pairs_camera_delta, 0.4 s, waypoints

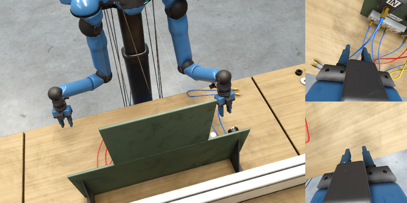R -486 130 1579, 7 76 64, -100 9 0, 37. L 389 57 1491, 19 79 59, -90 38 -21, 38. Base. Camera 1473, -6 -57 -82

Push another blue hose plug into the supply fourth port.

R: position x=+0 y=+1 z=+0 | L: position x=+65 y=-62 z=+110 rotation rx=+0.6 ry=-14.6 rz=-19.6 grip=-1 | base forward=+0 left=+0 turn_left=+0.0
